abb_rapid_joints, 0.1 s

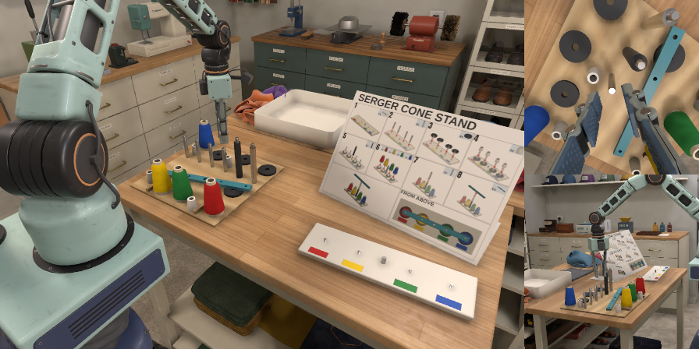R joints -30 40 -17 91 14 51 49, 548 169 141, 0 0 -100, -66 -75 0, 30. Torso joints 408. Base. Camera -137 -479 597, 67 50 -54, 58 -81 -3
MoveAbsJ [-30.0,40.5,-17.1,90.6,14.3,51.3,49.4], vmax, fine, tool0;
g_MoveTo 30.1;
Set_torso [407.9];
Set_base [0.0,0.0,0.0];

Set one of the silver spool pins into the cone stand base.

MoveAbsJ [-29.9,40.9,-16.9,90.6,14.4,50.8,49.3], vmax, fine, tool0;
Set_base [0.0,-0.1,0.0];
